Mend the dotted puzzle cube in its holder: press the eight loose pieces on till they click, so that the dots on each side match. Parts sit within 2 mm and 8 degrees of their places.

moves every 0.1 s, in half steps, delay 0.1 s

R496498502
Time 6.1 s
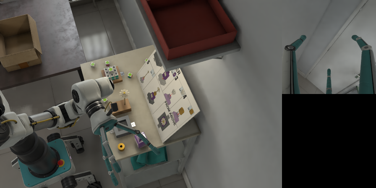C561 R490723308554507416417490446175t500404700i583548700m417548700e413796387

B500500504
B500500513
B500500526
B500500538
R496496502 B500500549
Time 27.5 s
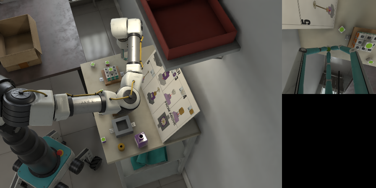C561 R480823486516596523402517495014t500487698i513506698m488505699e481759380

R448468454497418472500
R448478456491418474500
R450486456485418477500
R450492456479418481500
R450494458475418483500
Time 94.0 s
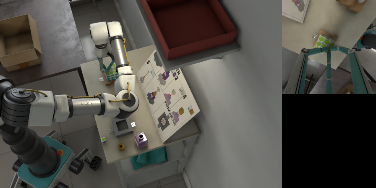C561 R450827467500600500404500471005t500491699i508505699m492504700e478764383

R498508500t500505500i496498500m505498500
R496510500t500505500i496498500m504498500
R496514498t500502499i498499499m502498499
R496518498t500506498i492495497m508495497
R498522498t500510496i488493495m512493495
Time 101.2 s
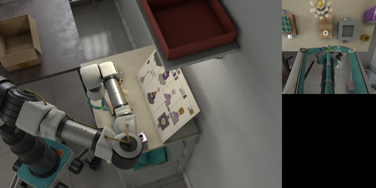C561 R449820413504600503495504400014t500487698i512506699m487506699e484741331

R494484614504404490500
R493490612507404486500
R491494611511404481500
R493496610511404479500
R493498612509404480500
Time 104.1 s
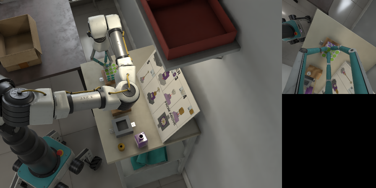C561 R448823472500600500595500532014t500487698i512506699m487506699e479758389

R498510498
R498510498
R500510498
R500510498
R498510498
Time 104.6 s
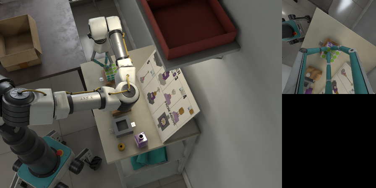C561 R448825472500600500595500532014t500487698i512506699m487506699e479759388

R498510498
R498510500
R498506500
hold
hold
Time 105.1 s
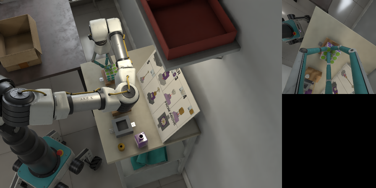C561 R449828472500600500595500532014t500487698i512506699m487506699e478760388

hold
R496496498t500504499i492496497m509497497
R498492498t500500499i497499499m504499499
R496488498t500496501i502502500m498502500
R492486498t500494501i504504500m496503500
R490488498m495504501
hold
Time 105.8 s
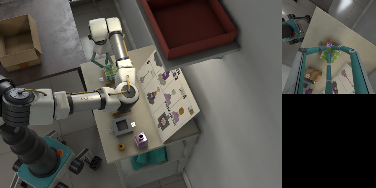C561 R448826472500600500595500532023t500482699i515509699m484508699e478759388

Rt500504500i496498500m504498500
R496500498i496498500
Rt500504500i496498500
R498502498t500504500i497498500m504498500
R498502500t500504500i497498500m504498500
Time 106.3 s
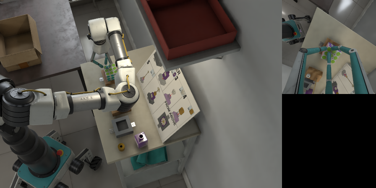C561 R448826472500600500595500532014t500487699i511507699m489506699e478759388

R498502500t500504500i497498500
R498504500t500504500i496498500m504498500
R498506498t500504500i497498500m504498500
R496508498t500504500i496498500
R496510498t500504500i496498500m504498500
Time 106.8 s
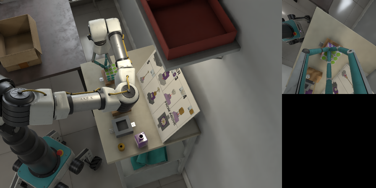C561 R448828472500600500595500532001t500493699i506504699m494504699e478760388

R498514500t500504500i496498500m504498500
R498520500t500501500i499499500m501499500
R498524498t500505498i494496497m507496497
R498528498t500509496i489493495m511493495
R498532498t500509497
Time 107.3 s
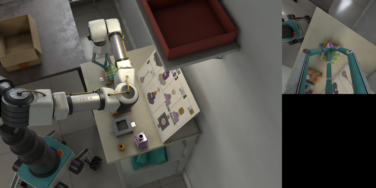C561 R447828472500600501595500532000t500495699i505504698m495503698e478760388

R500534500
R500500500
hold
hold
hold
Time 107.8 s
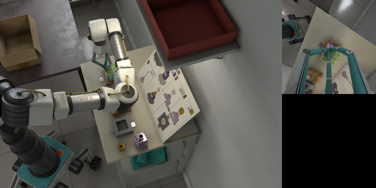C561 R448828472500600500595500532000t500495699i504503699m495503699e478760389

hold
hold
R498490496
R500474490504502496500
R505446476517502489500
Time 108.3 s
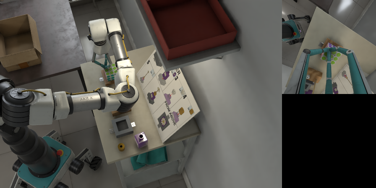C561 R448827472501600501595499531000t500495699i504503699m495503699e479759388

R510420459533500482500t500507497i491494496m510494496
R516400449541500478500t500496500i501500499m499500499
R514394449541500478500t500475501i521511501m480512501
R508404466529500485500t500468501i534519501m467519501
R501418484516500491500t500466500i531518501m469518501
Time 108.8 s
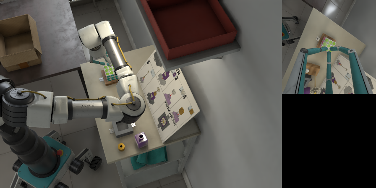C561 R452807464515595527593478528040t500473700i523513700m478513700e486750370

R498442496
R498460500
Ri502501500
hold
R496496500
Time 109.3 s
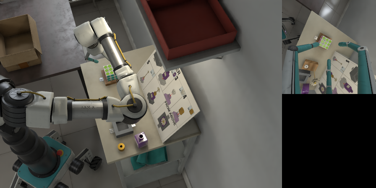C561 R452799464516594529593476527079t500454699i540523700m461523699e486747369

hold
hold
hold
hold
hold
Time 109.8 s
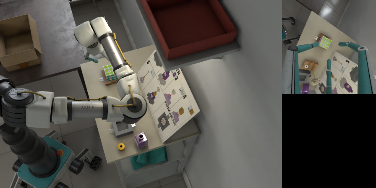C561 R452799464516595529593476527079t500454699i540523700m461523699e486747370

hold
hold
hold
hold
hold
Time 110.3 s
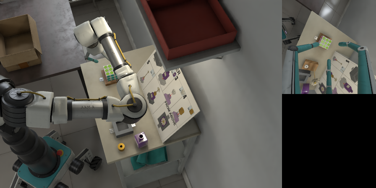C561 R452799464516595529593476527079t500454699i540523700m461523699e486747370

done
